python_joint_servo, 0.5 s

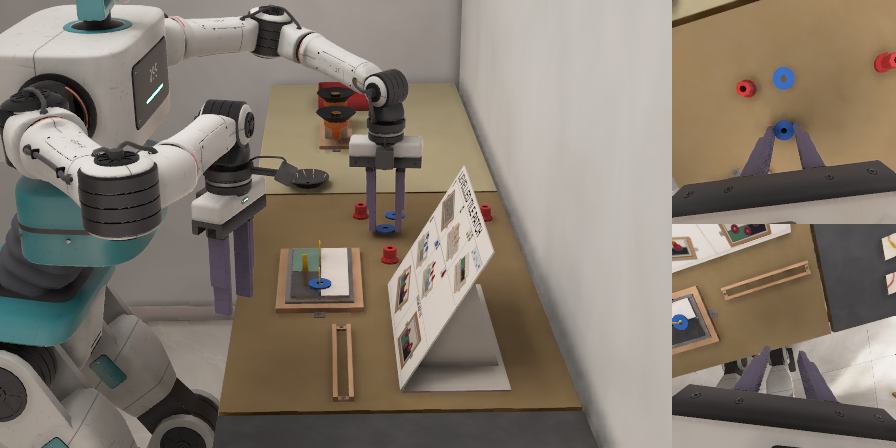R joints 94 58 -94 139 -89 88 -79, 295 -198 112, 0 0 -100, -33 -95 0, 51. L joints 82 53 -94 93 -96 80 -49, 486 298 22, 0 0 -100, 100 -1 0, 36. Torso joints 272. Base. Camera 577 -1612 822, -9 92 -39, 100 9 -1
right.servo_j([1.639, 1.006, -1.634, 2.434, -1.548, 1.539, -1.384])
right.gripper.move(0.051)
left.servo_j([1.424, 0.922, -1.643, 1.627, -1.675, 1.390, -0.862])
left.gripper.move(0.036)
torso.move(0.272)
base.move(0.000, 0.000, 0.000)

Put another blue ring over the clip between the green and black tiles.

right.servo_j([1.642, 1.007, -1.631, 2.434, -1.543, 1.542, -1.385])
left.servo_j([1.508, 0.878, -1.625, 1.847, -1.638, 1.484, -0.574])
left.gripper.move(0.030)
torso.move(0.270)
